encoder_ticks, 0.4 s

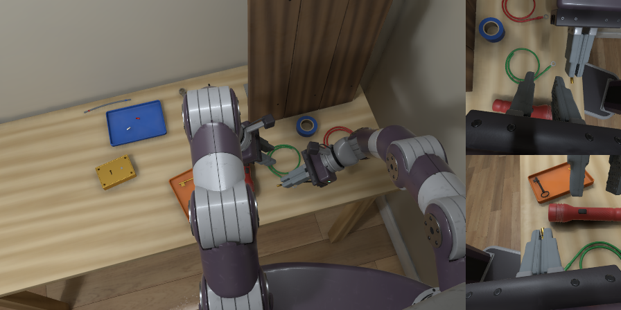R joints -16 57 50 47 -112 -60 -151, 404 96 105, -29 76 -59, 93 36 0, 4. L joints 13 41 33 89 65 39 27, 452 151 157, 10 -56 -82, -98 -18 0, 28. Torso joints 800. Base. Camera -28 159 1255, 39 7 -92, 10 -99 -3
1868,2701,2622,2577,779,1364,335,4,2198,2518,2423,3063,2788,2487,2360,28,800,0,0,2048

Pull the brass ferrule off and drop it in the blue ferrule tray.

1997,2703,2606,2575,779,1308,349,0,2087,2508,2461,3054,2913,2454,2339,28,800,0,0,2048
